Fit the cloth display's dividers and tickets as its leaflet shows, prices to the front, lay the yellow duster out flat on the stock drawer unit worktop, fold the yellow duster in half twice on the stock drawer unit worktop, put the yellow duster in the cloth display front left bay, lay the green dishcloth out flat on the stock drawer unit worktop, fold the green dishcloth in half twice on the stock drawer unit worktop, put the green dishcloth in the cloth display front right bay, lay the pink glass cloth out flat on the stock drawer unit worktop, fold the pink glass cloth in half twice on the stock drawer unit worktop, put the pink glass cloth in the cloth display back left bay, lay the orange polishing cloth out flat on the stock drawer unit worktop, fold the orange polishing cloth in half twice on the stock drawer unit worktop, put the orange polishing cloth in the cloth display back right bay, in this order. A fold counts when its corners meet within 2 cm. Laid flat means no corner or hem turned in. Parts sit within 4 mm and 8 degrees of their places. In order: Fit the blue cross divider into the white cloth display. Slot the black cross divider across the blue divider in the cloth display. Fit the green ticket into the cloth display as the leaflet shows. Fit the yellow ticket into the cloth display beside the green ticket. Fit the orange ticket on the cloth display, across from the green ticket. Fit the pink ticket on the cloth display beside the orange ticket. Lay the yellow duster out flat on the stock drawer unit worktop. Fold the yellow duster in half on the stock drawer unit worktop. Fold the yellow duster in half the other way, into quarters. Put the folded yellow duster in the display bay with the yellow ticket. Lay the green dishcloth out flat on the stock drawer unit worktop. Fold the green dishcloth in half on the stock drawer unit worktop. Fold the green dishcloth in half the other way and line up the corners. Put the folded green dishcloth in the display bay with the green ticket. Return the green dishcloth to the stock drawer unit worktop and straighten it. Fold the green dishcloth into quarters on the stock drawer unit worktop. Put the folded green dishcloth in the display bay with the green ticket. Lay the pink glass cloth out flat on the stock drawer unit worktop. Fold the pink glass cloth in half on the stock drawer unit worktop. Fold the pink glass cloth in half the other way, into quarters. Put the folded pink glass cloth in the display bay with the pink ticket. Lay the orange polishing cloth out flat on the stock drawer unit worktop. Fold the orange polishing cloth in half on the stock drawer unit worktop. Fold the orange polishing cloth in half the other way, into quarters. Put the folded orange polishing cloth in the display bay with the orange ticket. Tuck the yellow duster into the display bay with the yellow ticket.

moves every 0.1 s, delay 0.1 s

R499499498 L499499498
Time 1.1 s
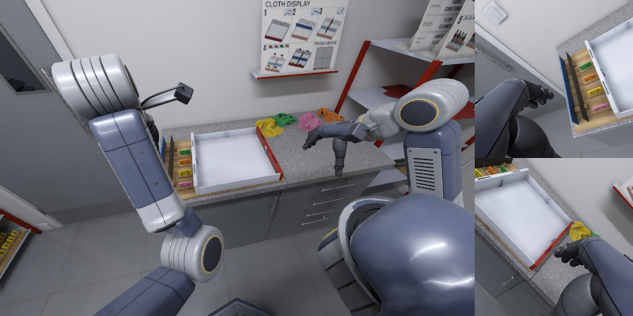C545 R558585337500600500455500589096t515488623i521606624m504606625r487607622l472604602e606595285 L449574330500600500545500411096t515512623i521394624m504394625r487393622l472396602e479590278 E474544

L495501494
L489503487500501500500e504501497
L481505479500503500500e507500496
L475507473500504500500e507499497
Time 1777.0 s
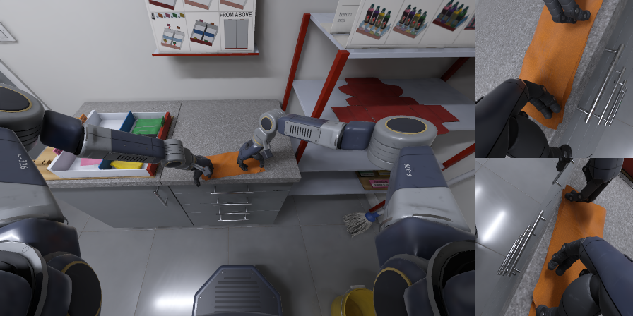C552 R517649355530595498405531507049t514515624i524579625m506579625r490540566l479539559e584568312 L465654342490598482452479415045t515483625i524423625m506423625r490460566l479461560e406545302 E500552

R505507502
R504506501
hold
Li500499500
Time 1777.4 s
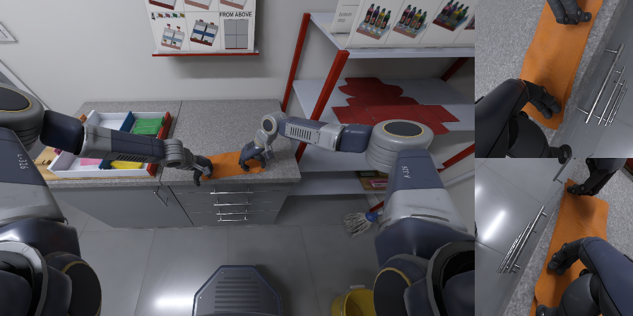C552 R518652356530595498405530507049t514515624i524579625m506579625r490540566l479539559e584569311 L465654342490598482452479415044t515483625i524424626m506423625r490460566l479461560e405545302 E500552

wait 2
R501500499
R502501499
R502503499
R502503499
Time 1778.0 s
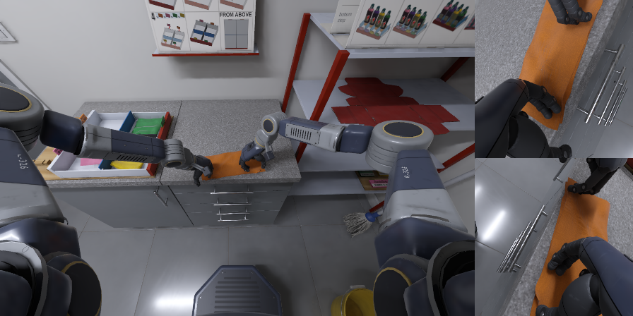C552 R519652356530595498405531507050t514515624i524579625m506579625r490540566l479539559e584570311 L465654342490598482452479415044t515483625i524423626m506423625r490460566l479461560e406545302 E500552

R502502499
hold
R502500499
R503500499
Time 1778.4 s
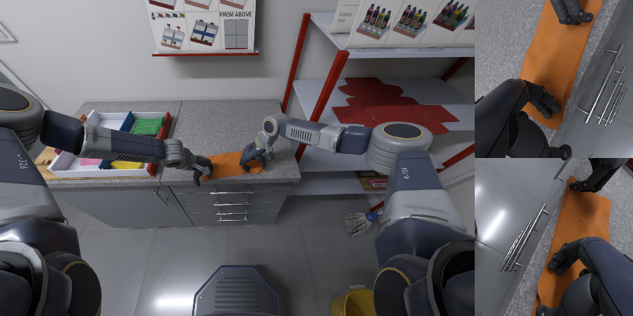C552 R519653356530595498405530507050t514515624i524579625m506579625r490540566l479539559e584570311 L465654342490598482452479415044t515483625i524423626m506423625r490460566l479461560e406545302 E500552

R505500499
R506500499 Li500499499
R507500500
R508500500
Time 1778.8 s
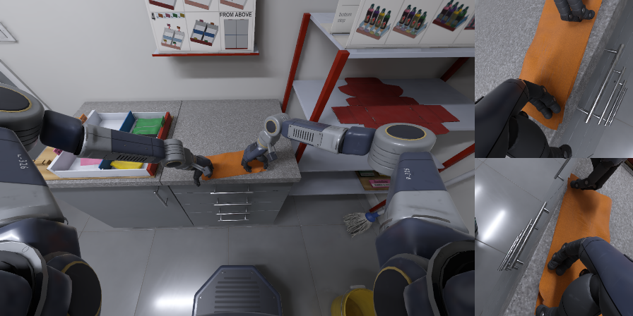C552 R522653356530595498405530507050t514515624i524579625m506579625r490540566l479539559e586571310 L465654342490598482452479415045t515483625i524423625m506423625r490460566l479461560e406545302 E500552

R509500500
R509500499 Li500500501
R509500499
R508500500
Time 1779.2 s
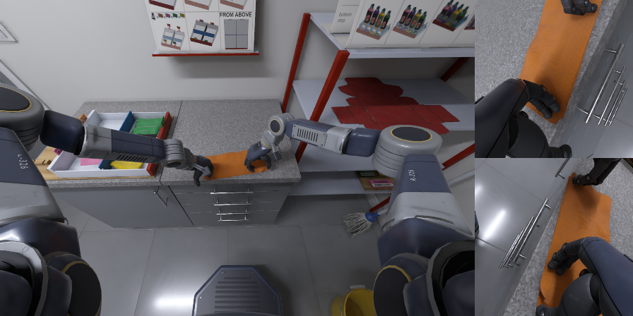C552 R525653356530595498405530507050t514515624i524580625m506579625r490540566l479539559e588571309 L465654342490598482452479415045t515483625i524422625m506423625r490460566l479461560e406545302 E500552

R508500500 L500501499i500501500
R508500500
R508500500 L500500498
R507500500i500498500 Li499501500
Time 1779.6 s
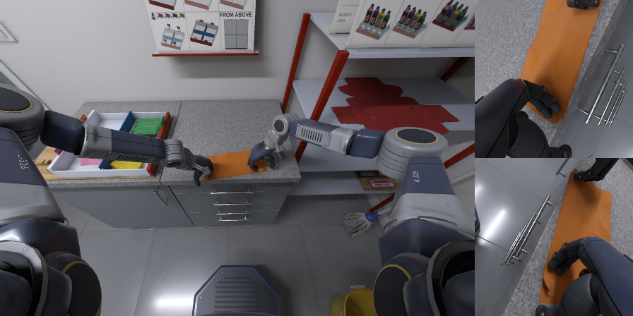C552 R528653357530595498405530507050t514515624i524580625m506579625r490540566l479539559e590571308 L465654342490598482452479415045t515483625i524423625m506423625r490460566l479461560e405546302 E500552

R507500500
R508500499i500498500
R508500499
R507499499i500498500
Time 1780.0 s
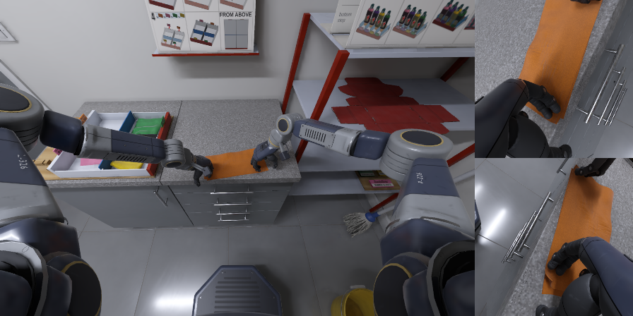C552 R532653357530595498405530507050t515514624i524579625m506579625r490540566l479539559e592572307 L465654342490598482452479415045t515483625i523423625m506423625r490460566l479461560e405545302 E500552

R507500500
R507500500
R506499499 Li500501500
R503500499i499500500
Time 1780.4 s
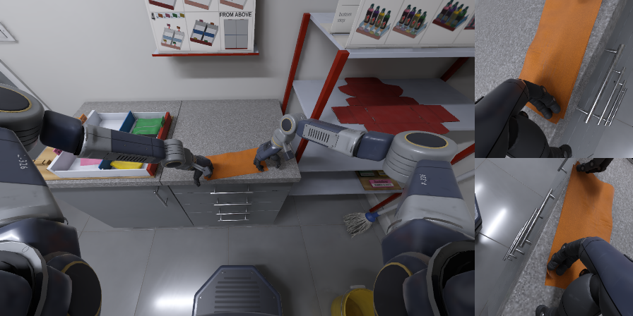C552 R535653357530595498405530507049t515514624i524578625m507579625r490540566l479539559e593572305 L465654342490598482452479415045t515483625i523423625m506423625r490460566l479461560e405545302 E500552

Ri500501500
hold
hold
Ri500501500 L500500499
Ri500502500
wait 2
L500498499
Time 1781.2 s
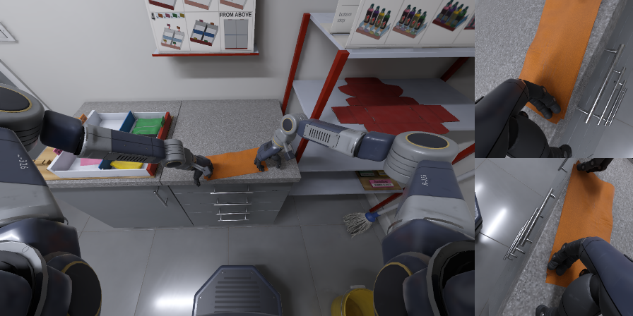C552 R535653357530595498405530507050t515514624i524579625m506579625r490540566l479539559e593572306 L465654342490598482452479415044t515483625i524424625m506423625r490460566l479461560e405545302 E500552

Rm499500500 L499496498500500499500e494504497
L499497498499499498500e490508494
L499498499498499496500i500499500e491509494
L499499499497499495500e490509494
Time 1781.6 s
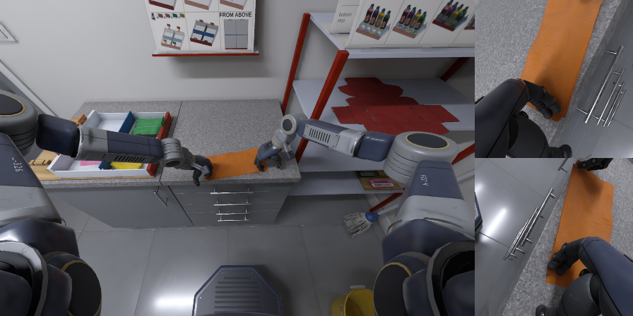C552 R535653357530595498405530507049t515514624i524579625m506579625r490540566l479539559e594571306 L465652342493598480452479415044t515483625i523424625m506423625r490460566l479461560e402547300 E500552

L499498499498499495500e490510494
R500500499i500502500m501500500 L499499498498499496500e489512493
L499499498498499496500e490512493
L499499499497499496500
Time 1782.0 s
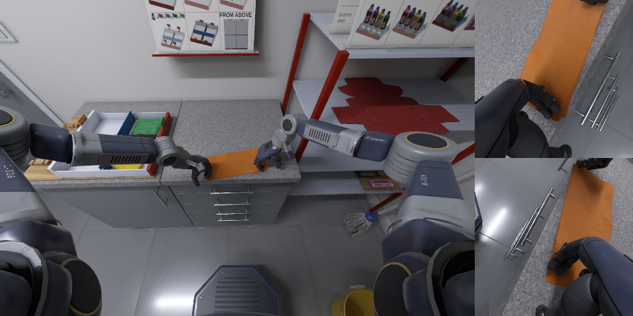C552 R535654357530595498405530507050t515514624i524580625m506579625r490540566l479539559e593572306 L464653341500597476452479415045t515483625i523423625m506423625r490460566l479461560e397552297 E500552

L499499499498499496500
L500501498499499497500
Ri500501501 L500502498499499498500
hold
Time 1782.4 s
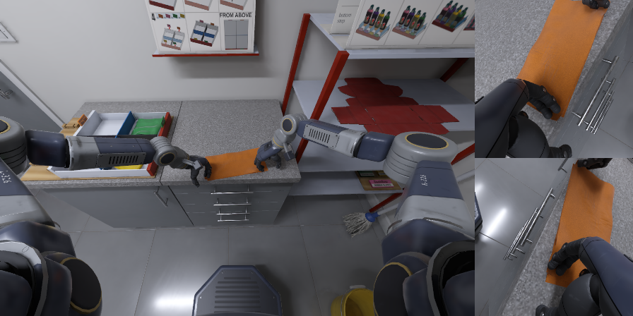C552 R535654357530595498405530507050t515514624i524580625m506579625r490540566l479539559e593572306 L464654341505596474452479415045t515483625i523423625m506423625r490460566l479461560e395555295 E500552

hold
L500500499
Ri501501500
hold
R501499499
hold
R500500499i500501499 L501501499
hold
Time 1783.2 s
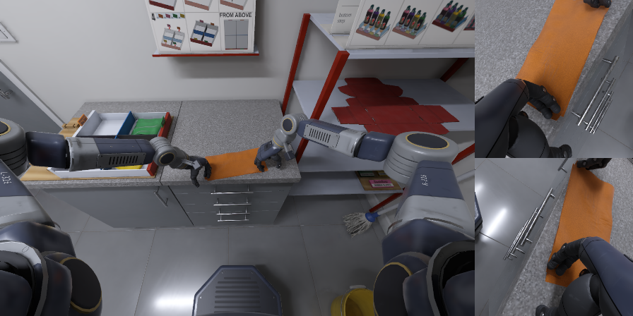C552 R535654357530595498405530507050t515514624i524580626m507579625r490540566l479539559e593572305 L464654341505596474452479415045t515483625i523423625m506423625r490460566l479461560e395555295 E500552

L500501499
L500501499
hold
hold
L500501499
